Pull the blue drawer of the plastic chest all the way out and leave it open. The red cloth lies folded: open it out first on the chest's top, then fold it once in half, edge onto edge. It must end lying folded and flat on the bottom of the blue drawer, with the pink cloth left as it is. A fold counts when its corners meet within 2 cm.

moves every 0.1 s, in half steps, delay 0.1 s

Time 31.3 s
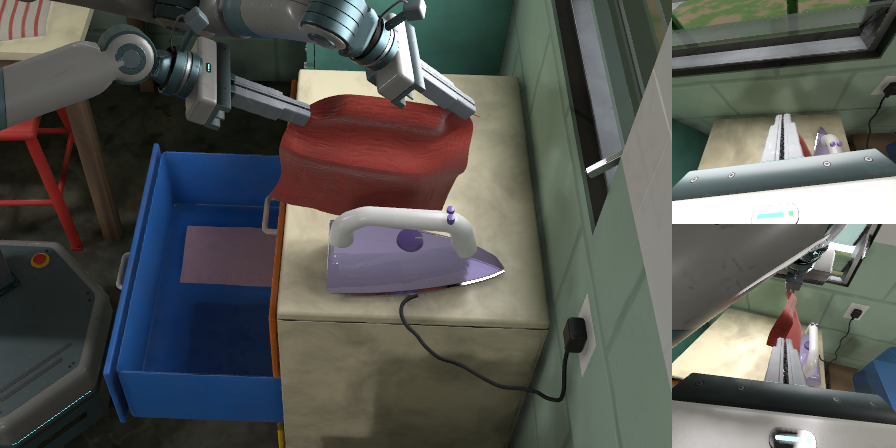C551 R496739488588548506507500400003e356715458 L556739491574567504505501400003e450729543

R494498500
hold
hold
hold
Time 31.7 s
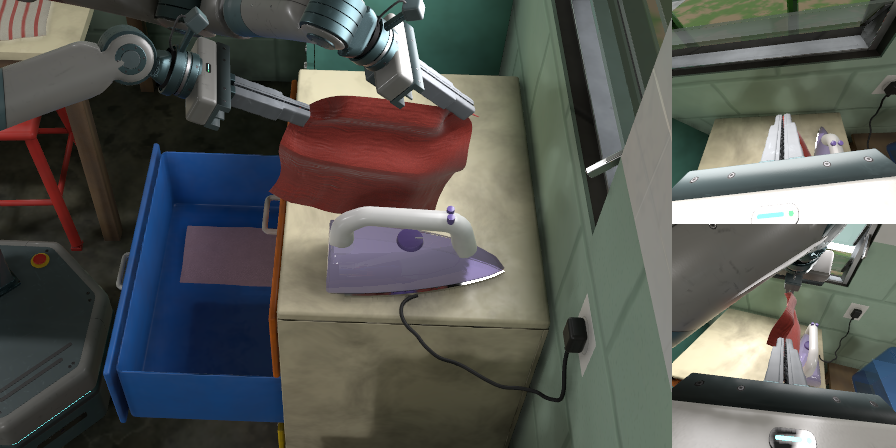C551 R496739488588548506507500400003e356715458 L556740492574567504505501400003e450729544

hold
hold
hold
hold
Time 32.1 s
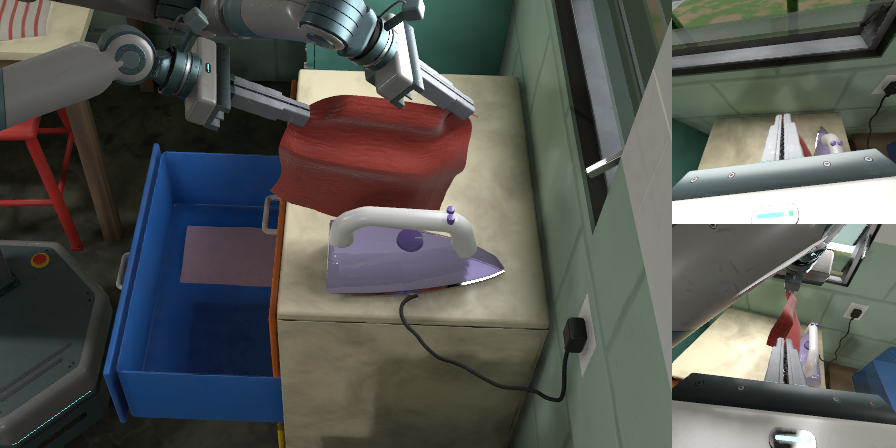C551 R496739488588548506507500400003e356715458 L556740492574567504505501400003e450729544

hold
hold
hold
hold
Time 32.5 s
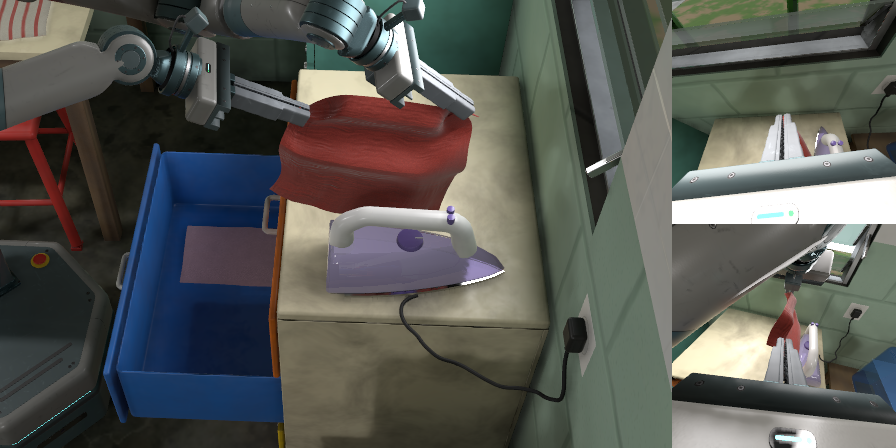C551 R496739488588548506507500400003e356715458 L556740492574567504505501400003e450729544

hold
hold
hold
hold
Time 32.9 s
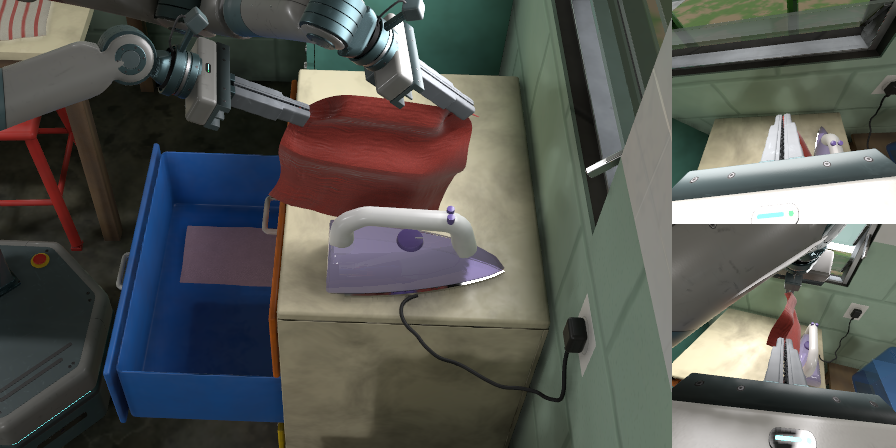C551 R496739488588548506507500400003e356715458 L556740492574567504505501400003e450729544

hold
hold
hold
hold
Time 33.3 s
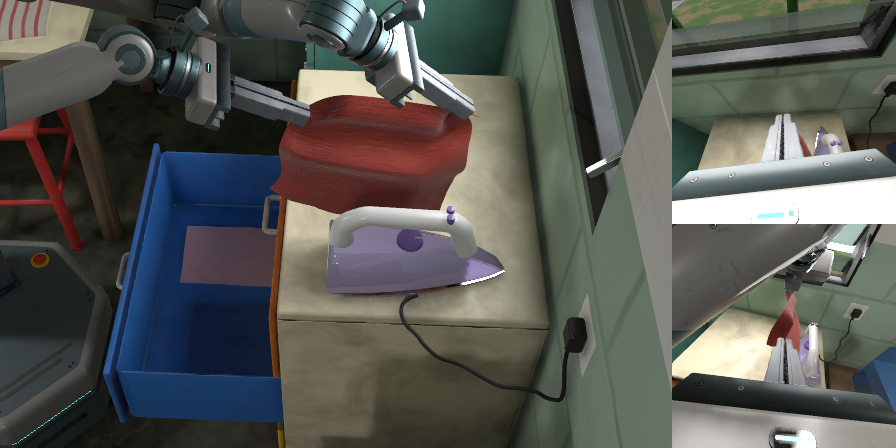C551 R496739488588548506507500400003e356715458 L556740492574567504505501400003e450729544

hold
hold
L506496502500498492500
L518496502500498486500e500500498
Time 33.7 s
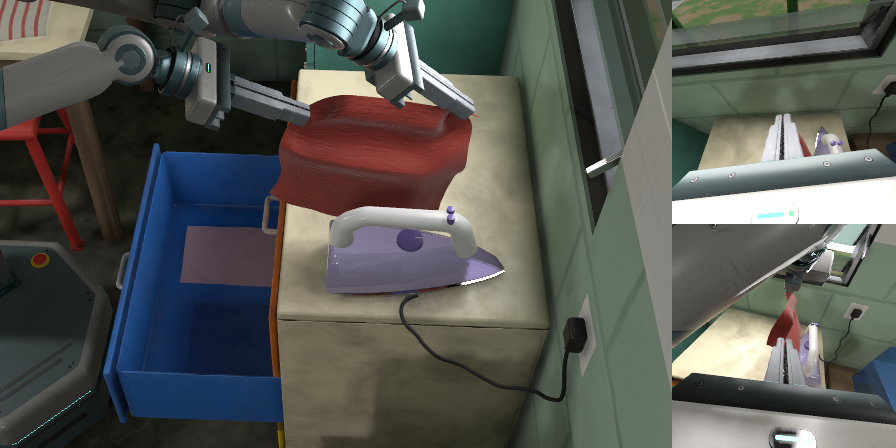C551 R496739488588548506507500400003e356715458 L556740492574567504505501400003e450729544

L526496503500500484500
L526494503500502484500
R494496502
L504496502500500494500
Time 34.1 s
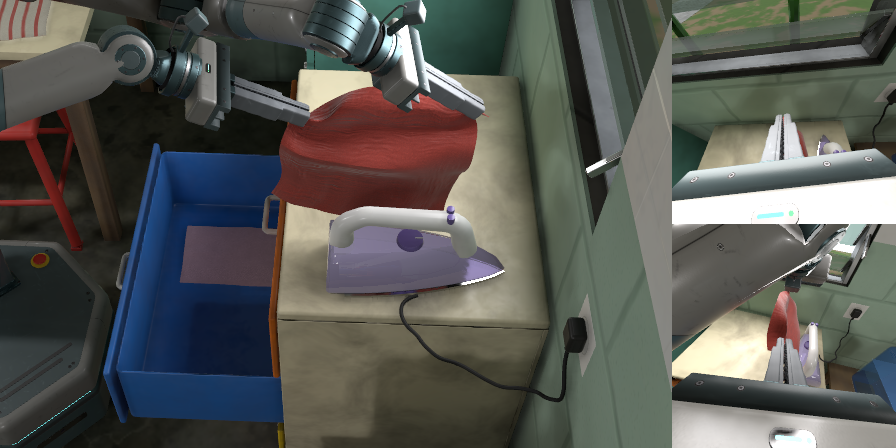C551 R496739488588548506507500400003e356715458 L560740492579561505506500400003e451730546

hold
hold
hold
hold
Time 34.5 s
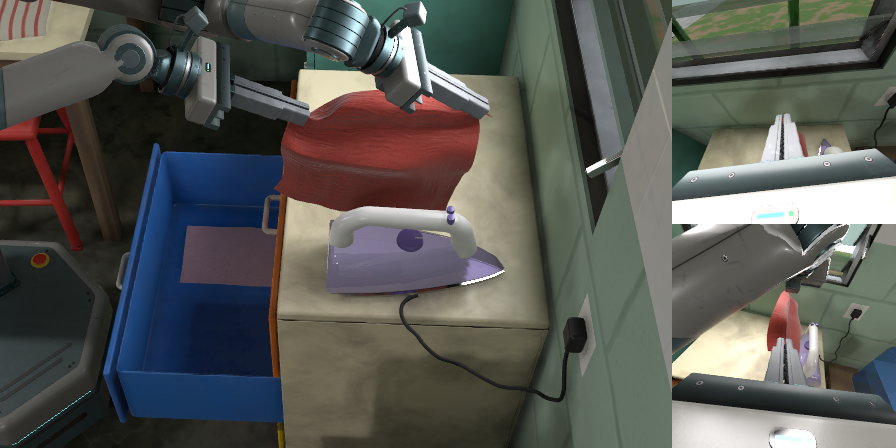C551 R496739488588548506507500400003e356715458 L561739492581559504506500400003e451731546

hold
hold
hold
hold
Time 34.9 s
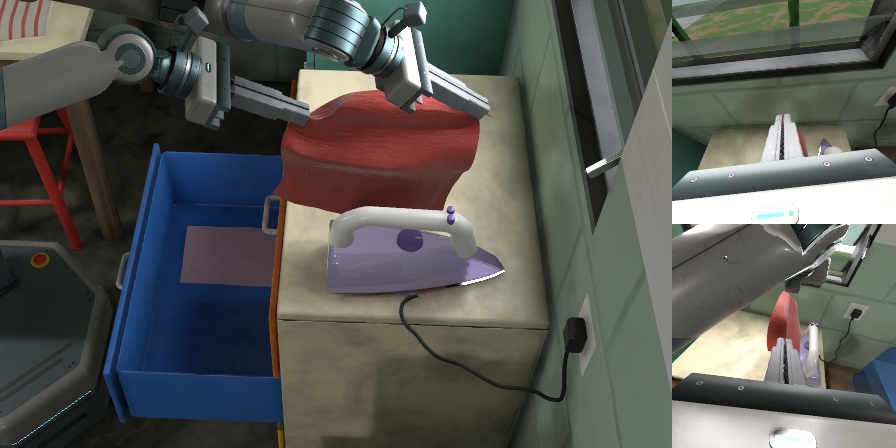C551 R496739488588548506507500400003e356715458 L561739492581559504506500400003e451731546

hold
hold
hold
hold
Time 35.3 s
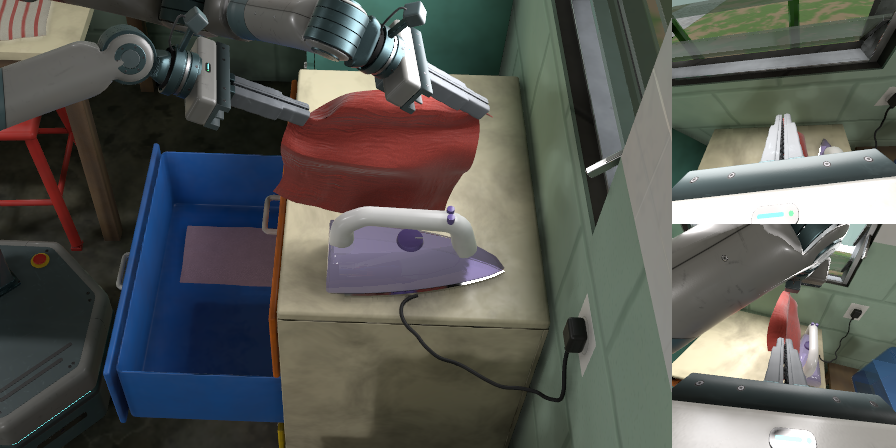C551 R496739488588548506507500400003e356715458 L561739492581559505506500400003e451731546

hold
hold
hold
hold
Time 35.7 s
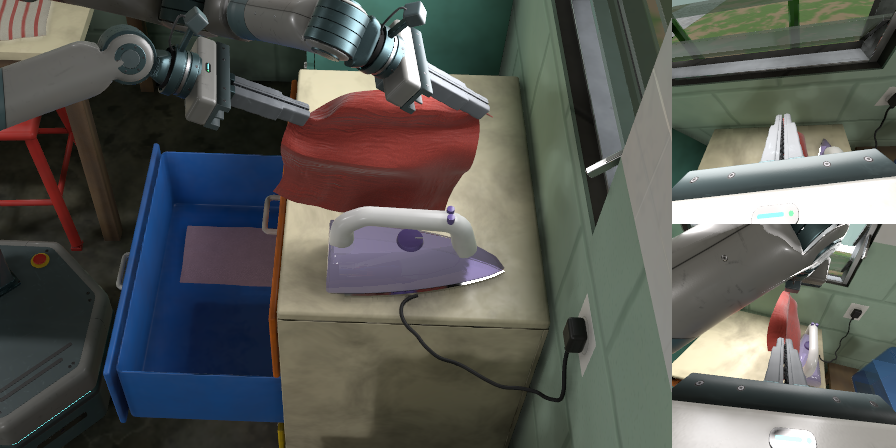C551 R496739488588548506507500400003e356715458 L561739492581559505506500400003e451731546

hold
hold
hold
hold
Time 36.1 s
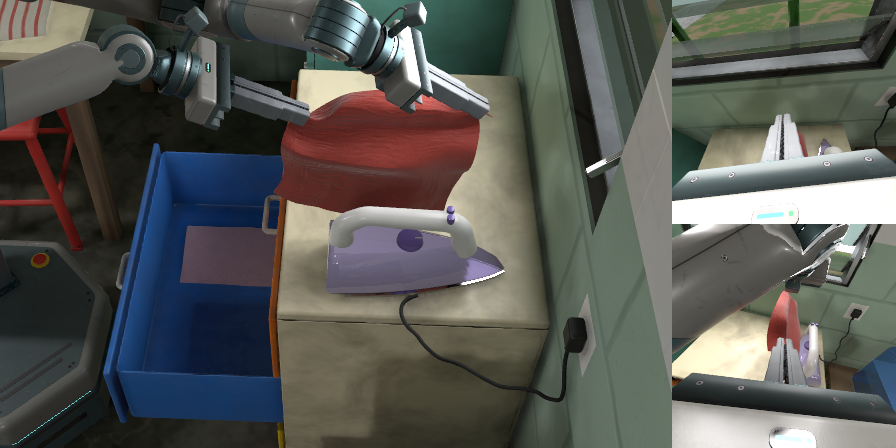C551 R496739488588548506507500400003e356715458 L561739492581559505506500400003e451731546

hold
hold
hold
hold
R494522500 L492506502500500502500
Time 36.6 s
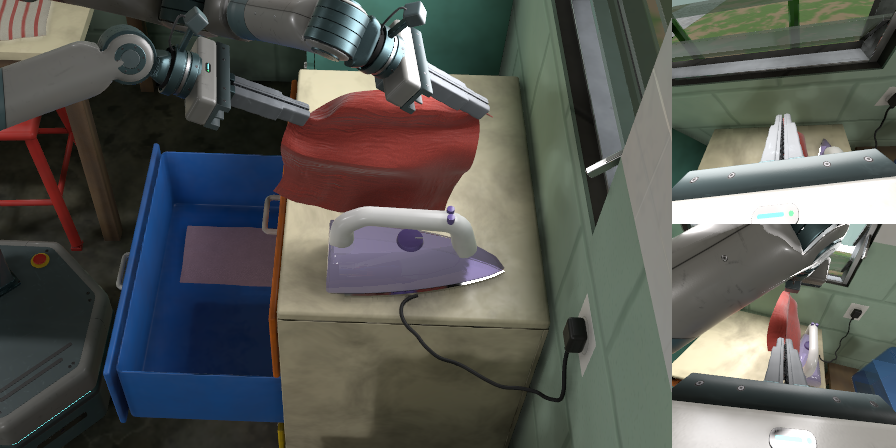C551 R496739488588548506507500400003e356715458 L561739492581559505506500400003e451731546

R494548502 L490516504500500504500
R494572502 L486526504500500508500
R494580506500498500500 L486532506500500510500
R494584512500496500500 L484536512498500514500
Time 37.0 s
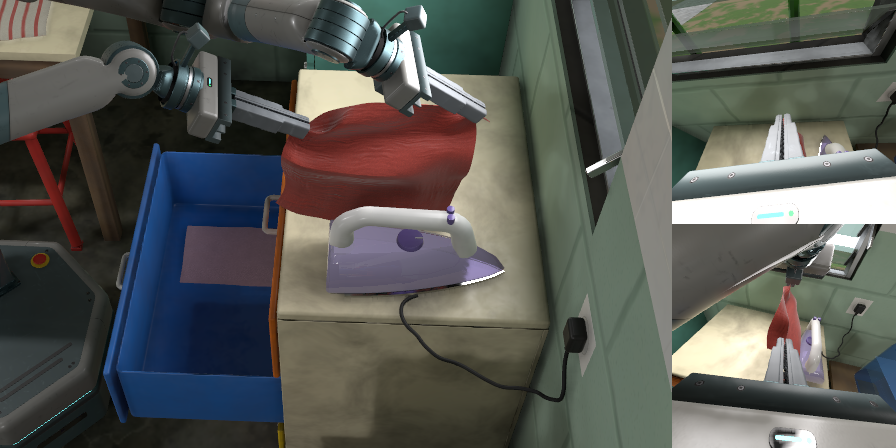C551 R496748489588548506507500400003e356719457 L560743492579562505506500400003e451732546

R493582522500496498500 L485538526498500516500
R493572544500492496500e506546504 L485544550499500522500
R492562564502488494500 L488548572499500526500
R490550580502484494500 L490552590499500530500
